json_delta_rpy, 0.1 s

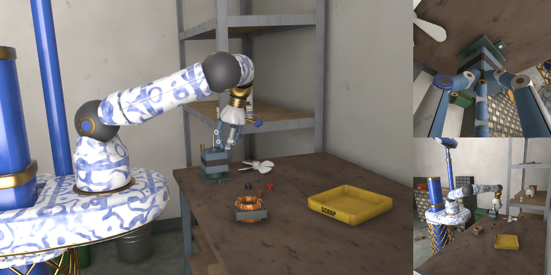R 461 214 119, -21 19 -96, -92 -36 13, 8, tips 0 -11 146, 9 6 144, -12 6 147. Base. Camera 117 -959 420, 22 95 -21, 97 -24 -5

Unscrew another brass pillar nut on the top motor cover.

{"arm": {"grip": 0.00, "thumb": {"thumb_x": 0.0, "thumb_y": -5.0, "thumb_z": 3.0}, "index": {"index_x": 4.0, "index_y": 5.0, "index_z": 3.0}, "middle": {"middle_x": -8.0, "middle_y": 3.0, "middle_z": 5.0}}}
